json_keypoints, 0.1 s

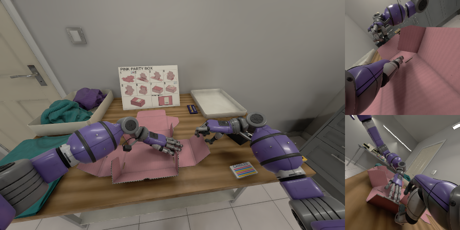R 526 -185 69, 14 54 -83, 19 81 56, 17, tips 17 26 104, 17 73 107, 6 44 74, -10 40 66. L 539 1 -19, 2 -7 -100, -1 100 -7, 29, tips 56 -104 74, 26 -142 99, 4 -154 101, -18 -143 99. Base. Camera 189 -11 464, 80 -11 -58, -13 -99 0
{"right": {"points": [509.4, -250.3, 169.0, 522.1, -200.3, 59.0, 529.4, -170.1, 79.9], "thumb": [17.3, 25.7, 103.9], "index": [16.7, 72.6, 107.5], "middle": [6.0, 43.6, 74.5], "ring": [-9.7, 40.5, 66.1]}, "left": {"points": [536.2, 9.7, 100.9, 538.6, 25.9, -20.5, 539.3, -23.2, -17.1], "thumb": [55.9, -103.9, 74.0], "index": [26.4, -141.9, 99.1], "middle": [4.2, -154.2, 100.7], "ring": [-17.8, -143.2, 99.2]}, "base": [0.0, 0.0, 0.000]}

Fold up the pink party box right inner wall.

{"right": {"points": [511.0, -248.5, 165.4, 523.6, -197.9, 55.8, 530.9, -168.1, 76.6], "thumb": [17.3, 25.7, 105.9], "index": [16.8, 73.4, 108.1], "middle": [6.0, 43.5, 73.7], "ring": [-9.7, 40.4, 65.4]}, "left": {"points": [536.7, 3.6, 82.0, 536.3, 25.2, -37.3, 536.8, -8.9, -38.6], "thumb": [56.3, -104.2, 73.7], "index": [26.5, -137.6, 103.4], "middle": [4.2, -130.6, 121.3], "ring": [-16.8, -141.3, 101.1]}}
